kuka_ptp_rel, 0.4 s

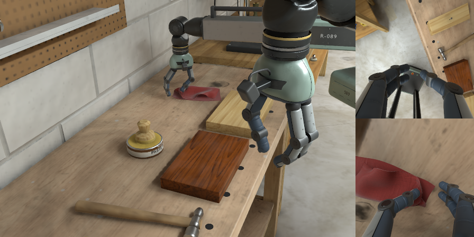R joints 45 89 254 0 -89 -38, 528 -645 32, 0 0 -100, 99 -13 0, 38, tips 0 2 141, 12 57 147, -12 57 147. L joints 4 112 267 1 -111 105, 690 213 306, 2 -1 -100, 32 -95 2, 21, tips 0 20 145, 12 -18 146, -12 -18 146. Torso joints 664. Camera 969 612 615, -28 -84 -47, -94 34 -5

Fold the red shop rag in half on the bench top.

R: PTP_REL {A1 -0.23, A2 -0.01, A3 2.3, A4 0.00, A5 0.01, A6 0.23}
